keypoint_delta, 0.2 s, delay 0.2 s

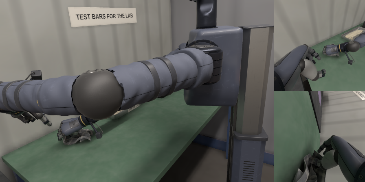R -405 492 856, -58 69 43, -73 -21 -65, 11, tips 15 28 124, 15 66 125, 6 43 75, -10 40 66, -22 40 59. L -352 287 635, 35 86 37, 62 8 -78, 21, tips 15 -22 124, 15 -73 125, 6 -43 74, -10 -40 66, -21 -39 59. Base. Camera 530, -3 31 95, 100 9 0

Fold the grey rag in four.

R500500500494499495507502506t500507500i500494500m500500500r500500500l500500499 L500500500503501497497500504t500500500i500500500m500500500r500500500l501500499 B500500500
